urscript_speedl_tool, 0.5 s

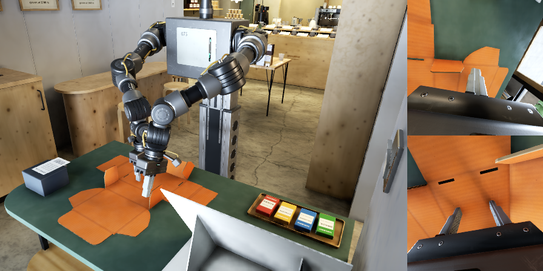R -232 658 1036, 0 100 0, 54 0 84, 64. L -182 590 812, -20 93 -30, -50 -36 -78, 0. Base. Camera 672, 1 42 91, 100 -2 0

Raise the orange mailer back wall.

speedl(in_tool([0.000, 0.000, 0.000, 0.00, 0.00, 0.00]), a=5) # right
rq_move(107) # right
speedl(in_tool([0.001, -0.037, 0.034, 0.05, 0.00, 0.00]), a=5) # left
rq_move(255) # left
set_base([0.000, 0.000, 0.000])
